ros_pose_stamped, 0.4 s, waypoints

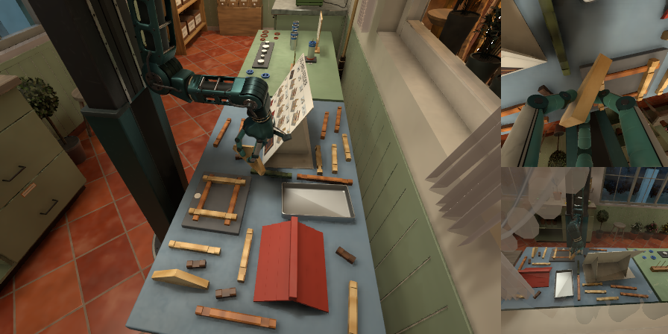R 264 -12 111, -29 -13 -95, -60 -74 29, 21, tips 0 -22 152, 14 8 152, -15 9 151. Base. Camera 385 -600 666, -14 69 -71, 99 17 -3
pose: {position: {x: 0.2641, y: -0.0122, z: 0.1107}, orientation: {x: 0.927, y: -0.339, z: -0.115, w: 0.115}}
gripper: {position: 0.0210}
thumb: {thumb_x: 0.0000, thumb_y: -0.0220, thumb_z: 0.1525}
index: {index_x: 0.0144, index_y: 0.0083, index_z: 0.1516}
middle: {middle_x: -0.0155, middle_y: 0.0089, middle_z: 0.1513}
base: {forward: 0.0000, left: 0.0000, turn_left: 0.000}

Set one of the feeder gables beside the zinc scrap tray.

pose: {position: {x: 0.2934, y: -0.0672, z: 0.0868}, orientation: {x: 0.786, y: -0.615, z: -0.053, w: 0.044}}
gripper: {position: 0.0059}
thumb: {thumb_x: 0.0000, thumb_y: -0.0156, thumb_z: 0.1501}
index: {index_x: 0.0133, index_y: 0.0042, index_z: 0.1503}
middle: {middle_x: -0.0152, middle_y: 0.0048, middle_z: 0.1504}
